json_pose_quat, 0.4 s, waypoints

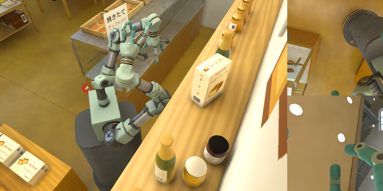R 253 -10 1689, 39 71 58, -76 61 -24, 72, tips 0 -82 147, 21 13 147, -21 13 147. L 406 218 1325, 0 0 -100, 0 -100 0, 142, tips 0 82 147, 71 -41 147, -71 -41 147. Camera 111 -859 2179, 12 65 -75, 97 -25 -5
{"right": {"position": [0.253, -0.010, 1.689], "rotation": [0.824, -0.290, 0.353, 0.334], "gripper": 0.072, "thumb": [0.000, -0.082, 0.147], "index": [0.021, 0.013, 0.147], "middle": [-0.021, 0.013, 0.147]}, "left": {"position": [0.406, 0.218, 1.325], "rotation": [0.000, 1.000, 0.000, -0.001], "gripper": 0.142, "thumb": [0.000, 0.082, 0.147], "index": [0.071, -0.041, 0.147], "middle": [-0.071, -0.041, 0.147]}}

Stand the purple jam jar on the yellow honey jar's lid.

{"right": {"position": [0.244, -0.132, 1.756], "rotation": [0.877, -0.110, 0.168, 0.437], "index": [0.021, 0.012, 0.147], "middle": [-0.021, 0.012, 0.147]}}
